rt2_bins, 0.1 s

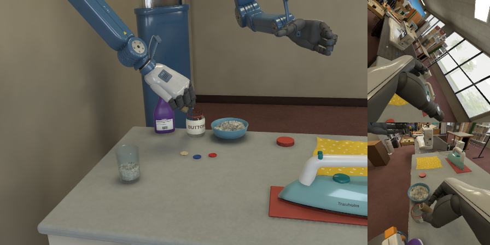R 536 -281 1020, -29 48 -83, 94 32 -15, 9, tips 21 45 176, 22 86 178, 10 64 89, -15 60 80, -31 60 72. L 771 62 1250, 54 -84 -6, -83 -55 6, 136, tips 21 15 175, 30 -148 177, 6 -149 178, -18 -150 173, -40 -147 146. Camera 1716 -980 1468, -81 47 -36, 52 85 -5

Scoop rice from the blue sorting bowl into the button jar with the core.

0 127 130 127 117 130 131 255 128 128 128 128 128 128 128 128 128 128 128 128 128 128 128 128 128 128 128 128 128 0 128 128 128 128 128 128 128 128 128 128 128 128 128 128 128
